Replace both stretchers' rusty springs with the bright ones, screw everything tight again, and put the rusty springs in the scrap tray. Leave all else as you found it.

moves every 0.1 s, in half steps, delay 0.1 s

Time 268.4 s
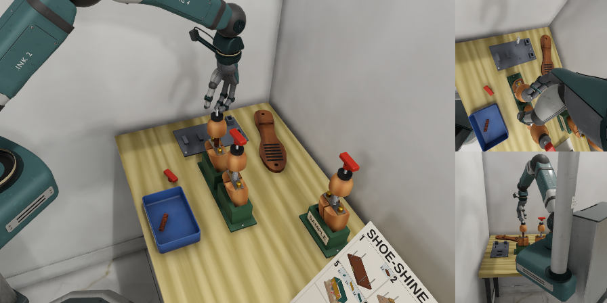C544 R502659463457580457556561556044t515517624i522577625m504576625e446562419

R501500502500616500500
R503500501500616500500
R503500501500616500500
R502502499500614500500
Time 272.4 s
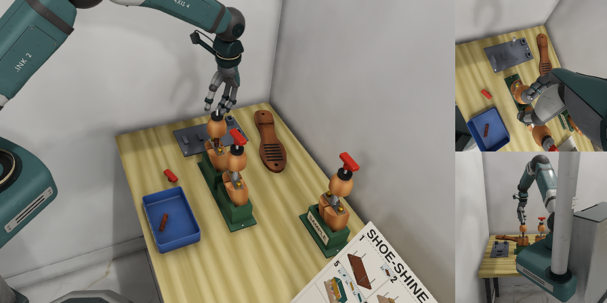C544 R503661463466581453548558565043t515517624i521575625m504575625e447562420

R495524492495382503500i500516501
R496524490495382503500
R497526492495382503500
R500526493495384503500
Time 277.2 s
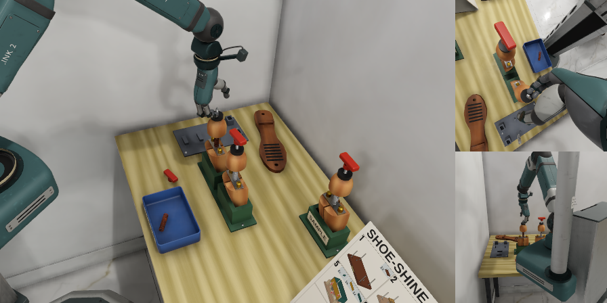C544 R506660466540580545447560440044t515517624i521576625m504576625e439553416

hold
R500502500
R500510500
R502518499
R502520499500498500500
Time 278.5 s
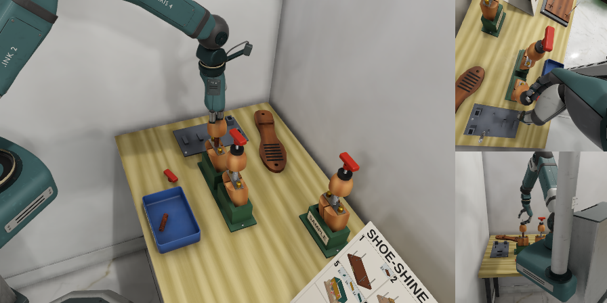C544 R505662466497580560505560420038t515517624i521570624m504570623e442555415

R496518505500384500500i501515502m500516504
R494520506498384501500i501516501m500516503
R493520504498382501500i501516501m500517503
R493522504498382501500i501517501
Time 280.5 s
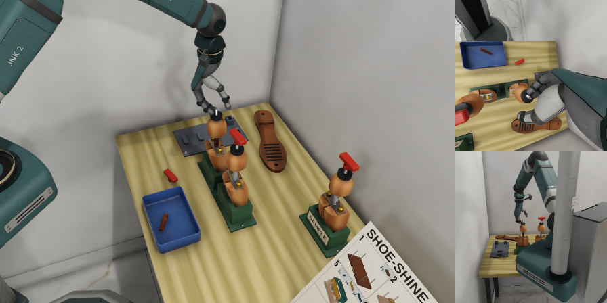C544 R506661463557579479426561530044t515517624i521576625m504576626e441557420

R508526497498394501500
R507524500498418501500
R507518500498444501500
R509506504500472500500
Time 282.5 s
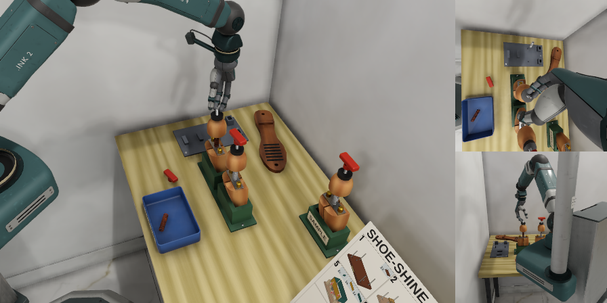C544 R502659463472580446536561571045t515517624i521577626m504577625e446562420

R501502502500616500500
R501500502501616497500
R502500499501614497500
R502500499500614500500
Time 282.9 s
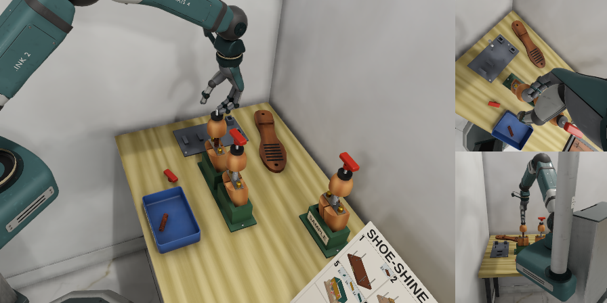C544 R502659464441580486577560519045t515517624i521577626m504577625e446560417

R503502501500614500500
R503502501500616500500
R502500499500616500500
R501500497500614500500
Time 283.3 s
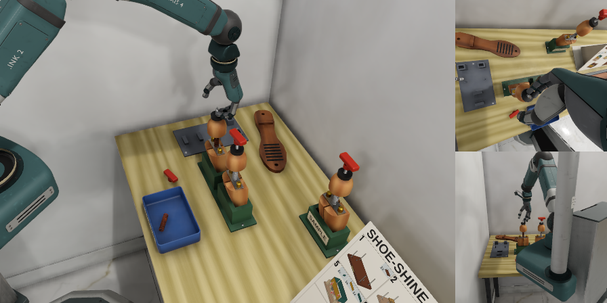C544 R503659466451580535565560454045t515517624i521577626m504577625e444556415

R501502497500614500500
R502502499500614500500
R501502497500614500500
R499502498500610500500
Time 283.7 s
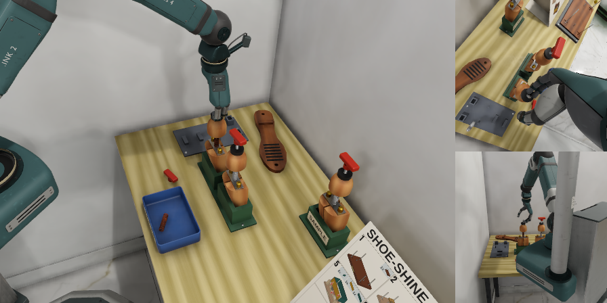C544 R504659467494580560508560421045t515517624i521577626m504577625e440553414

R500500500500600500500
R499500498498576501500
R499500498498552501500
R500500500500528500500
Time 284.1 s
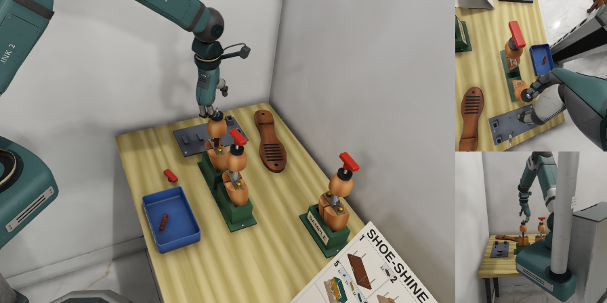C544 R506660466534580549454560434045t515517624i521577626m504577625e439553415

hold
hold
R502510499
R502518499
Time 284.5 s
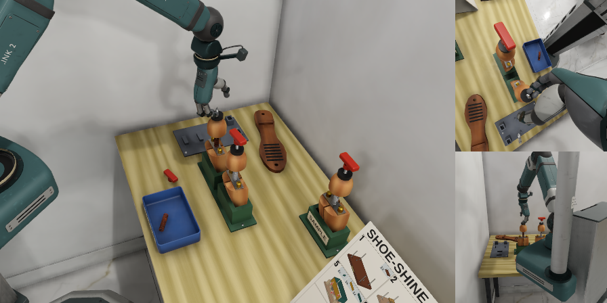C544 R506660466540580545446560441045t515517624i521577626m504577625e439553416

R500522500500498500500
R500524500500492500500
R501522502500472500500
R502518503500448500500i500508501m499507502
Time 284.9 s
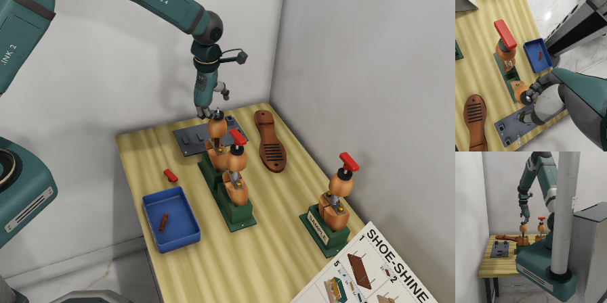C544 R506662465539580546448560440038t515517624i521570624m504571623e440554416

R503518505500420500500i500510501m499510503
R503516505500400500500i500512501m499511503
R503516505500390500500i500513502m500513504
R501518506500386500500i500514502m500514504
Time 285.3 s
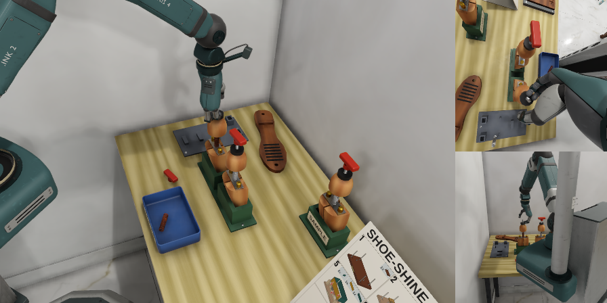C544 R505662466510580559486560421037t515517624i521570624m504569623e441554415

R499518506500384500500i500515502m500515504
R497518507500384500500i500516502m500516504
R494520506500384500500m500517503
R493522504498384501500i500516501m500517503
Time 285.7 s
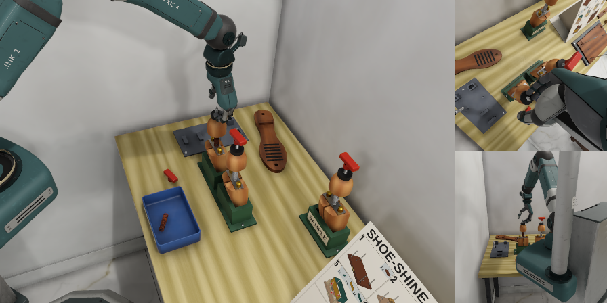C544 R504661466463580548549560437039t515517624i521572625m504572624e444556415

R493522504498384501500i500517501m500517503
R492524503498384501500i500517501m500517503
R491524501497386502500i500517501m500517503
R491524501497386502500m500518503
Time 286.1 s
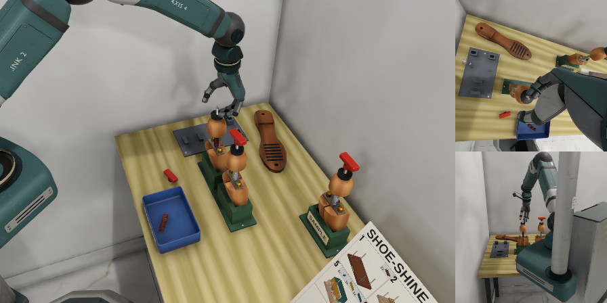C544 R503661465441581504581559496041t515517624i521574625m504573625e446560416

R491524501497384502500i501517501
R492524498495382503500m501518502
R491526496496384505500m501518502
R492526495494384506500i502517500m501518502
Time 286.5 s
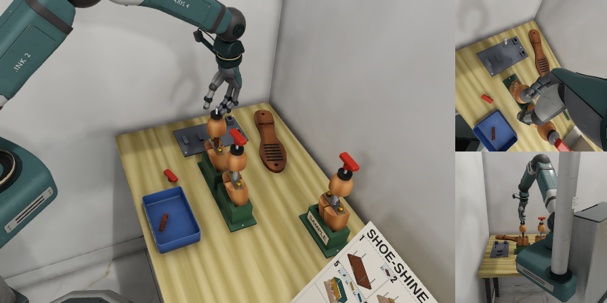C544 R503661463459582459558558557043t515517624i520575625m504575625e447562419

R494526494494384506500
R493526493495384503500
R495528492495384503500m500517502
R496528490493384504500
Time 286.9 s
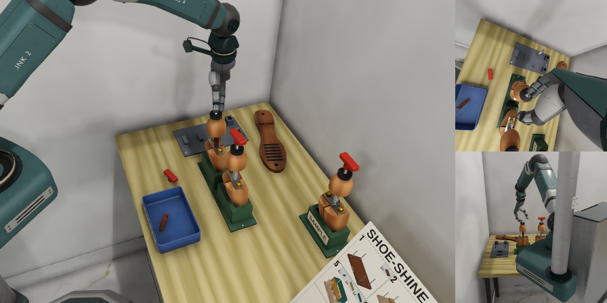C544 R504661463505581441498559581045t515517624i521577625m504577625e445561421

R498528489493384504500i502516501m500516502
R501528490493384504500
R501528490495382503500
R502528492495386503500
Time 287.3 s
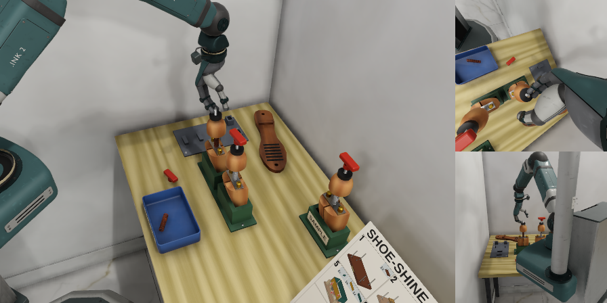C544 R505661463548580463439561551044t515517624i521576625m504577625e442558421

R503528493495400503500
R506526494497416502500
R510516496498446501500m499516502
R511504498498474501500i503516500
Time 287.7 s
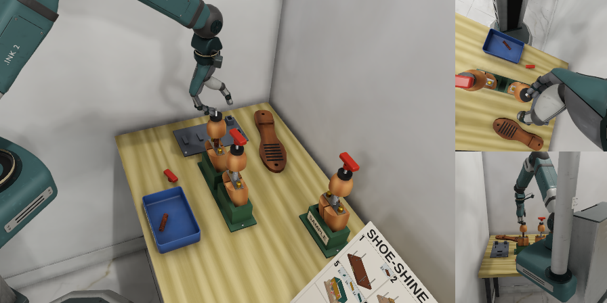C544 R506661464561579503421561496044t515517624i521576625m504577625e440556419

R506496499498490501500i503514500
R499490498500496500500i503510500m500510501
R496492498i501505500m500505500
Ri500499500m500499500
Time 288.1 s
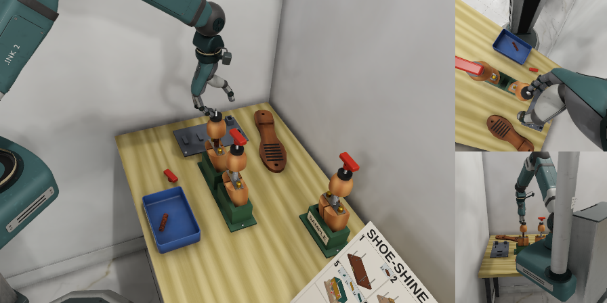C544 R507658464559580510421560487056t515517624i523588626m504588627e439555418

Ri498489500m500489499
R500502500i498488499m500488498
Ri498490499m500490498
hold
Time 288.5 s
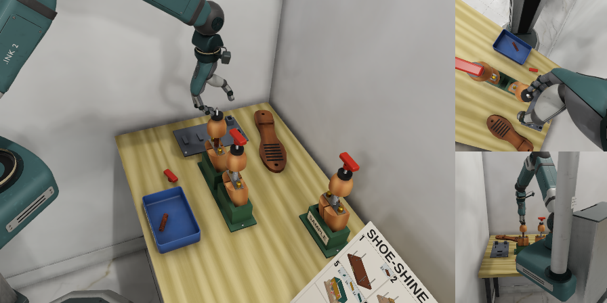C544 R507658464559580510421560487049t515517624i522581626m504581626e439554417

R498502501502510499500t500498500i499500500m501500500
R495502503504528495500i500501500m500501500
R490502504509552492500
R489504505514578489500
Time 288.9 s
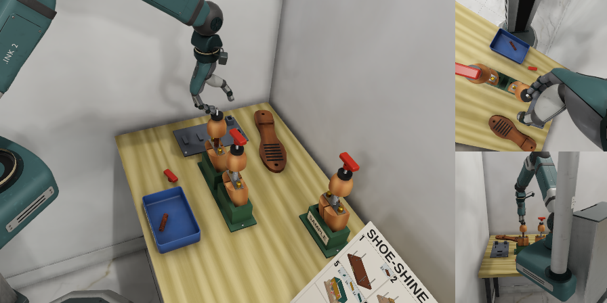C544 R506658464561579505421561495047t515516624i521578625m504578625e438554418

R493504507521596489500
R496504509527602490500
R500504507531604493500
R501504506534604498500
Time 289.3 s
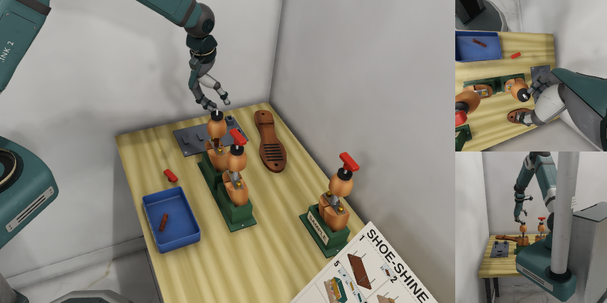C544 R505659464561576476442563551048t515515624i521578625m504578625e436552417

R502502503538604500500
R502502503542602502500
R503502501544600506500
R503502498546600506500
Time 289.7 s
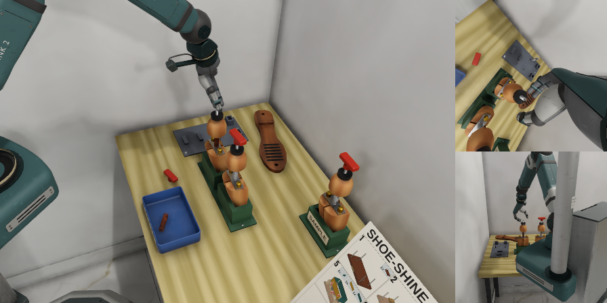C544 R504660464534585460500543590048t515515624i521578625m504578625e435550414

R502504496550598509500
R501506494553596509500
R503510493554588511500
R502520492550578511500
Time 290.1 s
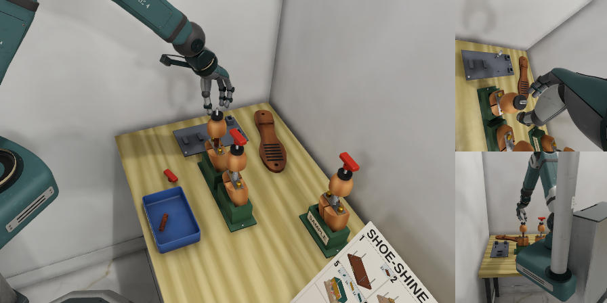C544 R504661464504598481563513577048t515515624i521578625m504578625e434547410

R500528493539556509500
R500534496519528504500
R499530498506508501500
R500516500
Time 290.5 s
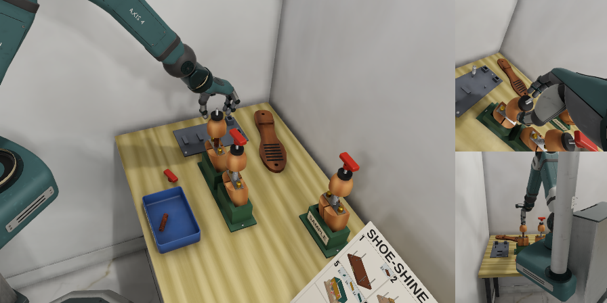C544 R504666464495600509588500547048t515515624i521578625m504578625e435548410

R500504500500500500500
hold
hold
Rt500512500i500488500m500488500
